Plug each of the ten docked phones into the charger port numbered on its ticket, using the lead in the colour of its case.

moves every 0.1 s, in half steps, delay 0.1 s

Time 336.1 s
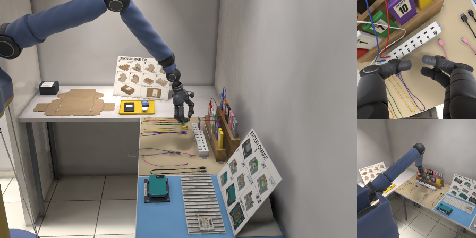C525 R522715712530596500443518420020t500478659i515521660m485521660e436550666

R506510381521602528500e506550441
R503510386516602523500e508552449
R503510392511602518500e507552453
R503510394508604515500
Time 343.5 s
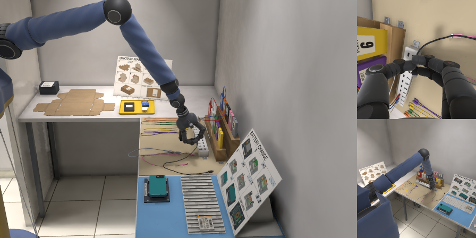C525 R532733686540591510413541474000t500488659i515499658m485513660e438562656

R490496552473446463500e512518532
R490496554470448460500e514524532
R492494553469452456500e517532535
R491494556468456454500
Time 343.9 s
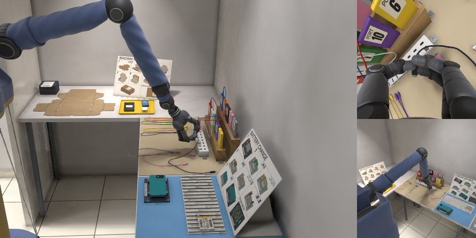C525 R531732699560579514451550428000t500488659i515499658m485513660e439562662

R490498560466460453500
R492498562463462449500
R491500566462468445500
R490498570464474443500
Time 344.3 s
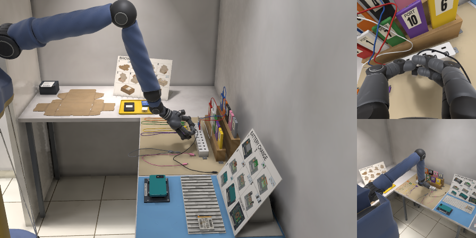C525 R530731712579558519494538408000t500488659i515499658m485513660e442569671

R492498570466480446500
R496498561472486453500
R497500556477490456500
R507502554482494459500
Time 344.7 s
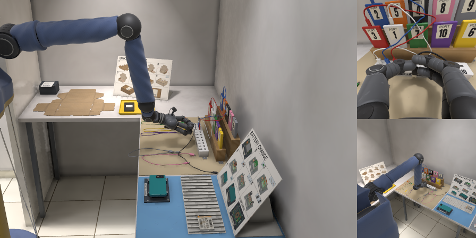C525 R529731727593531521519510402000t500488659i515499658m485513660e446585680

R534508554485496463500
R557512550489496470500
R561512530494498483500
R550506512
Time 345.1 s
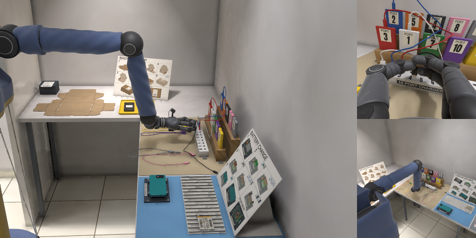C525 R535732739597509522522492403000t500488659i515499658m485513660e448607685

R526498504
hold
hold
hold
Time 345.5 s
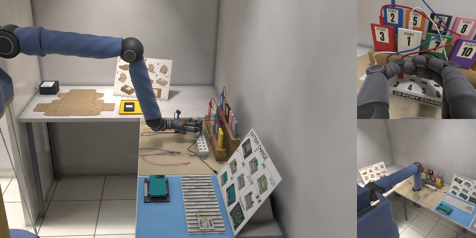C525 R542734741597507522522491403000t500488659i515499658m485513660e447611685

hold
hold
R498498500
R498498500
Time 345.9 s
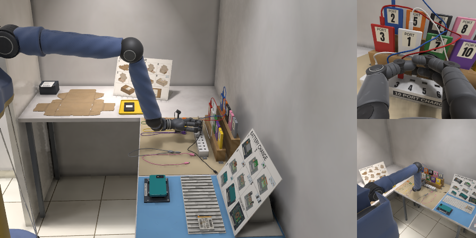C525 R542734741597507522522491403000t500488659i515499658m485513660e447611685

hold
hold
hold
R496498499502500501500
R494502499504502507500
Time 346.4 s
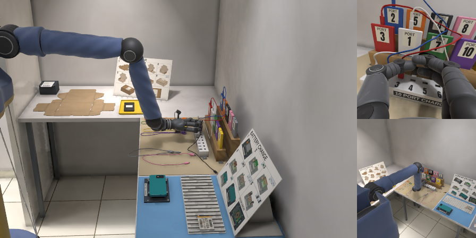C525 R542734741597507522522492403000t500488659i515499658m485513660e447612685

R492504500504504509500
R493504498
R495506497
R498506499
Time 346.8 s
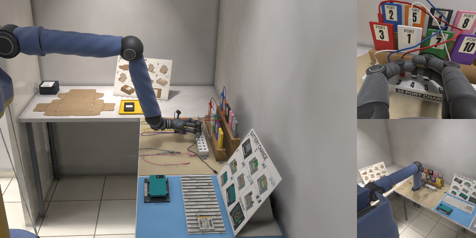C525 R541736741597511520521495402000t500488659i515499658m485513660e448610685

R498506499
R498504499
R496506499
R496508499
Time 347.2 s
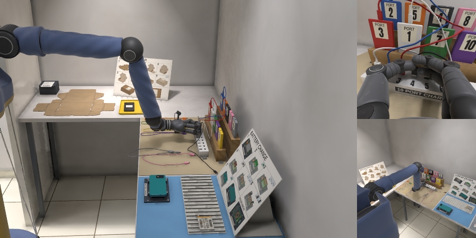C525 R542737741597511520521495402000t500488659i515499658m485513660e447611685

R497510497
R497512497
R497514497
R498516499
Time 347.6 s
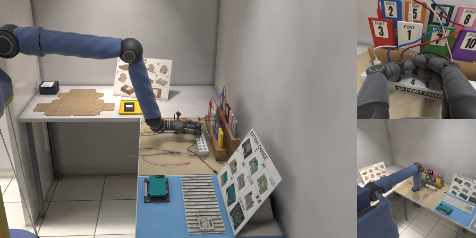C525 R541739741597511520521495402000t500488659i515499658m485513660e447613685

R498514499
R495518497
R498498499
R498496499
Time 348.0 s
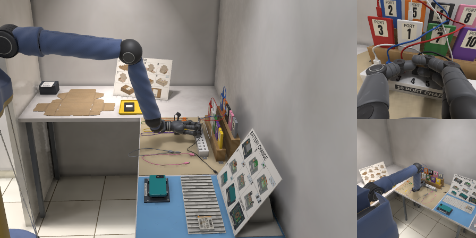C525 R541739741597511520521495402000t500488659i515499658m485513660e447614685

hold
hold
hold
hold
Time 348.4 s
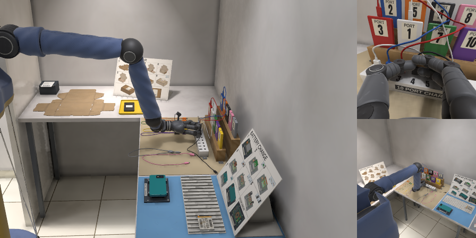C525 R542739741597511520521495402000t500488659i515499658m485513660e447613685

R498494499500500500500
hold
hold
hold
hold
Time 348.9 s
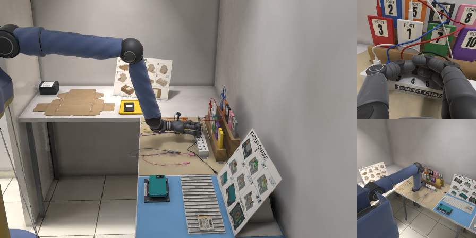C525 R542739741597511520521495402000t500488659i515499658m485513660e447612685

Rt500502497i500506501m500497498
Rt500494500i500516502m500503499
Rt500490501i500514501m500507500
Rt500491500i500518502m500508500
Rt500495500i500513502m500505501
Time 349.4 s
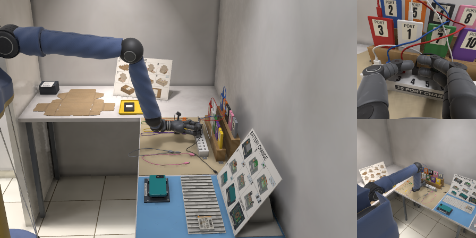C525 R542739741597511520521495402008t500483659i515510659m485516659e447612685

Ri500507501
hold
Ri500499500
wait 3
R493496498
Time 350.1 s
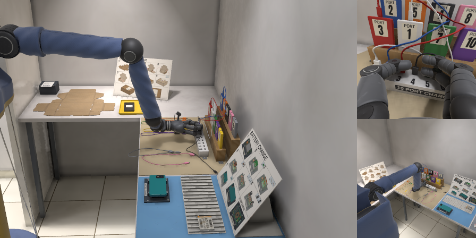C525 R542739741597511520521495402020t500478659i515521660m485521660e447612685

R478496495
R463494491
R446488488
R438480490500500502500
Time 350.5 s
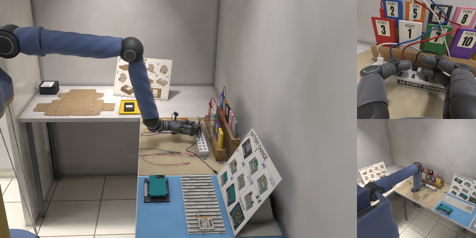C525 R536738740597511520521495402020t500478659i515520660m485521660e447611685

R447472492501500512500
R457464494499500523500
R462458495499500529500e494400475
R461458493498502533500
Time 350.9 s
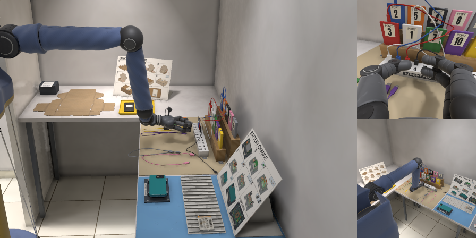C525 R525733739595522520522497402020t500478659i515520660m485521660e447598684

R465456482504504540500
R473452463510510551500e477388446
R476452452514516558500e469386442
R481454441517522562500
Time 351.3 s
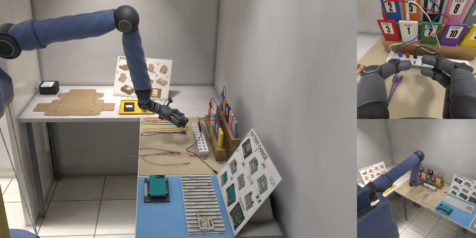C525 R519724734585550518517507402020t500478659i515520660m485521660e444574675

R491470430524536566500
R504484423531548567500
R510492421536562563500
R511494419539578560500
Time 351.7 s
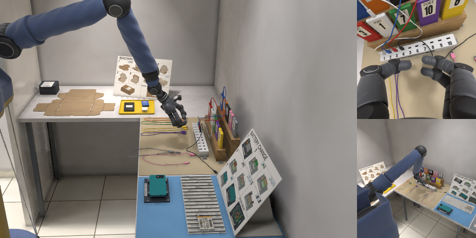C525 R517721719558580511481527406020t500478659i515520660m485521660e437556662

R508494424538590555500e496520451
R507492428532596548500e502534456
R507494435526602541500e506542466
R506494439523606536500e510548473
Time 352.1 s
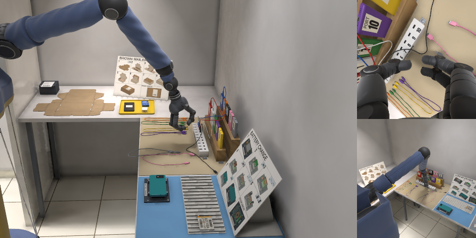C525 R519721703530595506418529450020t500478659i515520660m485521660e435556650

R505496443519608528500e511550477
R505494445514608525500e511554479
R506494447511608520500
R506494447508610517500
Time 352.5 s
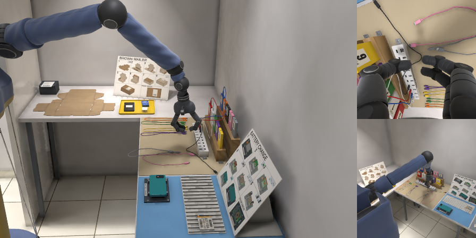C525 R521720690513599502405511530020t500478659i515520660m485521660e435564641

R504494450508610515500
R504494450505610513500
R504494450502608510500e505554480
R504494450502608508500e505556478
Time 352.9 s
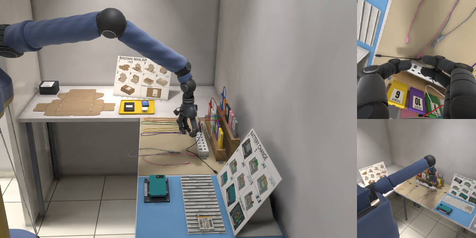C525 R522720679504600501458501591020t500478659i515520660m485521660e435571634

R503494446499610506500e503554479
R503492446499610506500
R503494444501610504500
R504494439500608502500
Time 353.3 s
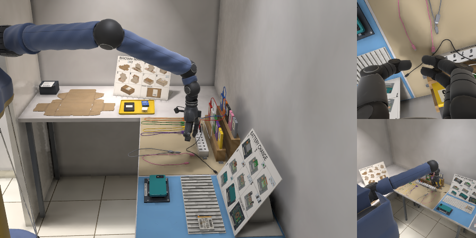C525 R524719667500600501539500592020t500478659i515520660m485521660e433581625

R504492433498576500500
R505492427498532500500
R504494448
R499496480500500500500
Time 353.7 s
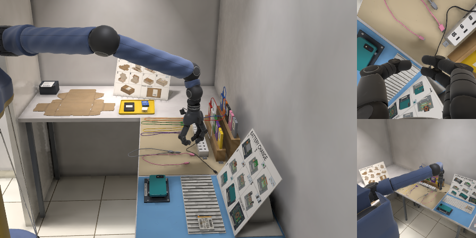C525 R525718652500600501576500565020t500478659i515520660m485521660e430586617

hold
hold
hold
hold
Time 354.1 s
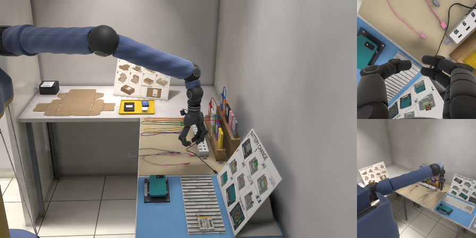C525 R526718651499600501576500565020t500478659i515520660m485521660e430585616

hold
R497496503
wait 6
R499496502
R501494504
R503494503500500498500
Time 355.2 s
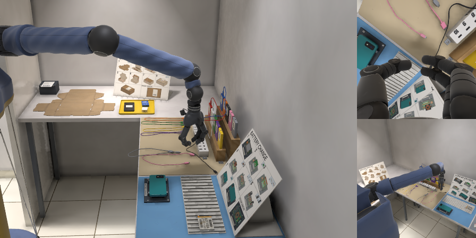C525 R526718651500600501576500565020t500478659i515520660m485521660e430585616

R503494503
R503492503500500498500e511500522
R503492503500500498500e512496524
R505492505499500496500e512496524
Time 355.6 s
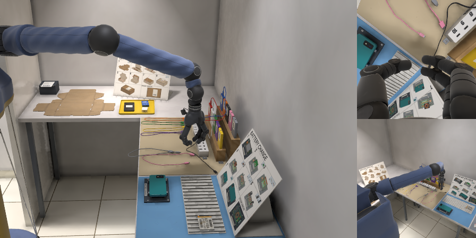C525 R527717652501600500576499565020t500478659i515520660m485521660e430584617

R506492507e512498524
R505492505499500496500e514500525
R507492504e512500524
R508492506499500496500e512500524
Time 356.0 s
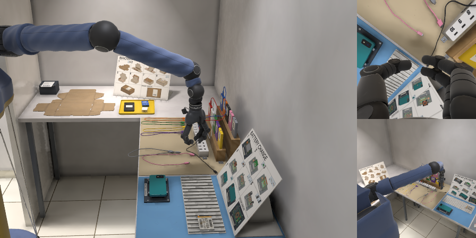C525 R529716652503600500576498565020t500478659i515520660m485521660e430581619

R508490506e512498526
R508490508501500496500e512494526
R508490508e513494528
R508490508499498496500e513496530
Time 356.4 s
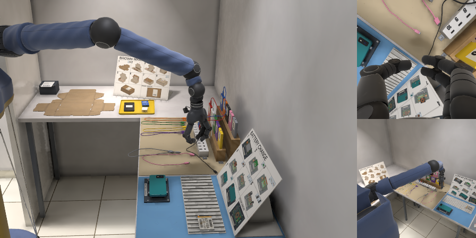C525 R531715653505600500576496565020t500478659i515520660m485521660e431578621

R508492508499498496500e513496530
R508492508501500496500e513494530
R508490508501500496500e513494530
R508490508e514498532
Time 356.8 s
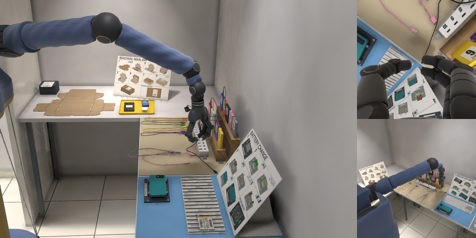C525 R534714655508600500575494566020t500478659i515520660m485521660e432574625

R509490510499498496500e514496534
R509492510e512494534
R507492511501498496500e512492534
R505492511e512494534
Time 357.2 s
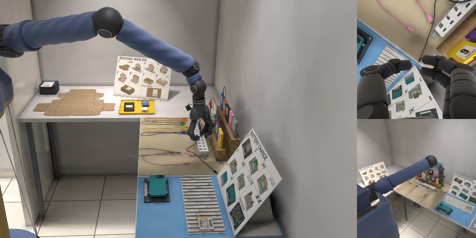C525 R536712657510600500574493567020t500478659i515520660m485521660e432570629

R503492512500498498500e513496536
R503494514500498498500e513498536
R503496514501498498500e513498536
R501496514501498498500e513498538
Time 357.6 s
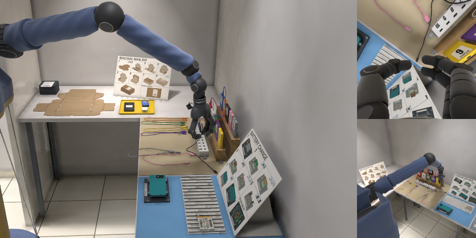C525 R538711659512599500573492568020t500478659i515520660m485521660e433565635

R501496512500496498500e514498540
R499496513500496500500e516504539
R498498511e514502540
R498500511502498500500e514502540
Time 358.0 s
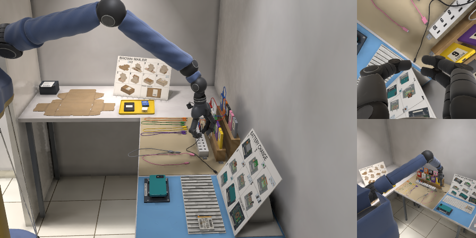C525 R539711662512599500571491569020t500478659i515520660m485521660e434561641

R497500511e514504540
R494502510500498500500e514506540
R496502507500496500500e514508542
R496502507e515508544
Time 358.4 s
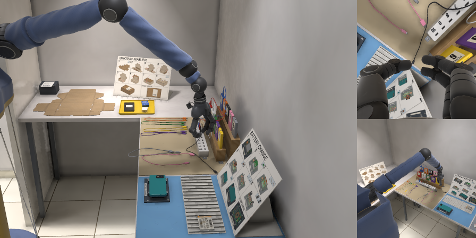C525 R538712664512599501571491570020t500478659i515520660m485521660e435558648

R495502505500498500500e514512540
R497500503498498500500e513514538
R499502502e514514540
R499502502500498500500e514514542
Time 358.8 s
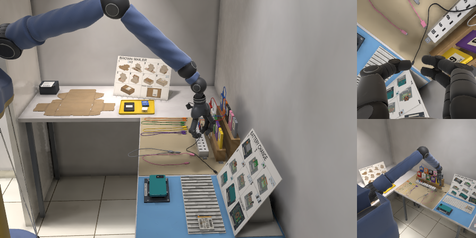C525 R538713665511599500569492572020t500478659i515520660m485521660e436556656

R496504501e514516540
R496504499e513520538
R498504499498498499500e513520538
R497502497e513520536
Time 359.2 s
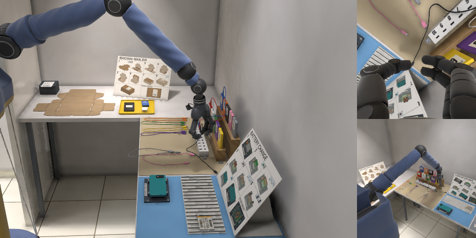C525 R538715665511599500569492572020t500478659i515520660m485521660e437555664

R497502497e513522536
R497504495e513526536
R499504494498500500500e514530534
R498504492498500499500e514528532
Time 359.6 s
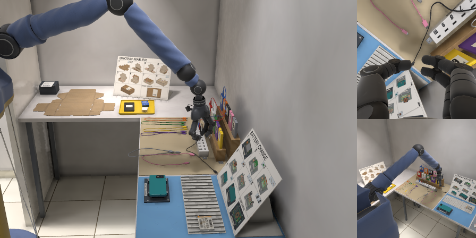C525 R538716664512599499568493573020t500478659i515520660m485521660e438555672

R498504492e513528530
R498502492e514532532
R500502492500500498500e513532528
R500502490e512532524
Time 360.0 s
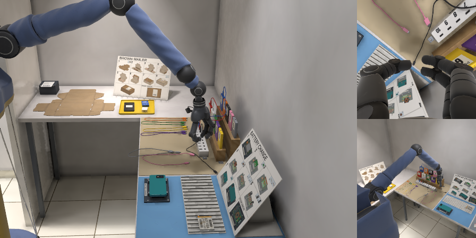C525 R538718663512599498568493573020t500478659i515520660m485521660e439556679

R498502490500500498500e512532524
R498502490e512534524
R498500492e511534522
R496500491e511534520
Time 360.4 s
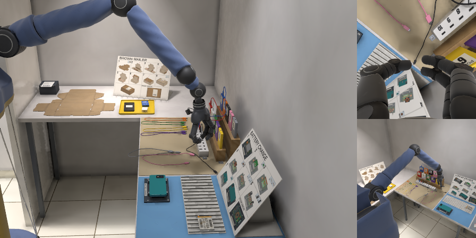C525 R539719661513599497568493573020t500478659i515520660m485521660e440559685

R494500491500502500500e511534518
R494500491e510534516
R494498493e510534516
R494498493502502501500e510536514
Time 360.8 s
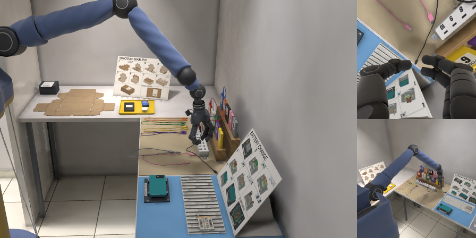C525 R538719659513599497568493573020t500478659i515520660m485521660e440561691

R492498494e511536510
R490498494e511534510
R490498494500500502500e511536510
R490498492501502504500e510536506
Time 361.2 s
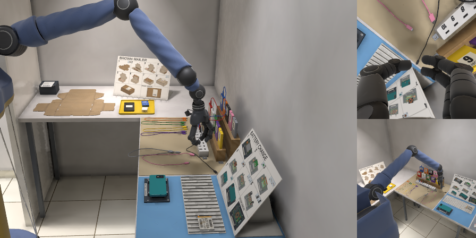C525 R537719658513599497569493572020t500478659i515520660m485521660e441564695

R490496492503502503500e509536504
R488496493502502501500e509534504
R488496493500502502500e509532504
R488496493501502504500e508532500
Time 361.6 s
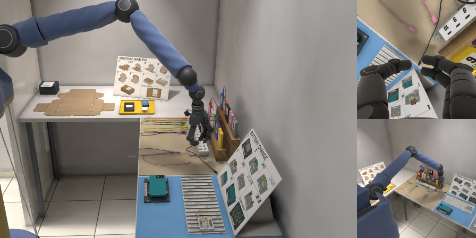C525 R536719657511599498570494571020t500478659i515520660m485521660e441567699

R488496495503502503500e510536498
R486498495503502503500e509534496
R486496493501502504500e508530498
R486496493501502504500e508532498
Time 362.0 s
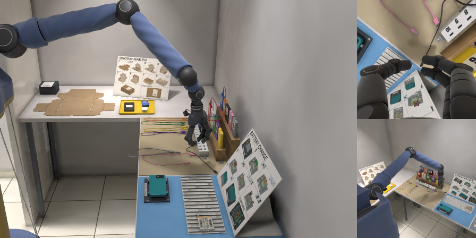C525 R533719656508600499571495570020t500478659i515520660m485521660e442570702

R488496493501502504500e507532496
R488496493e508528492
R488496493501502504500e508530492
R488496493501504504500e508528490
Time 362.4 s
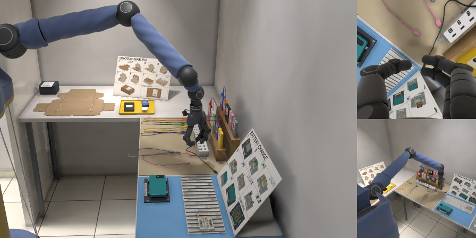C525 R531719655506600499572497569020t500478659i515520660m485521660e442573704

R488496493e508526490
R488494495502502501500e506526492
R488494495501502504500e507526488
R488496495e507524488
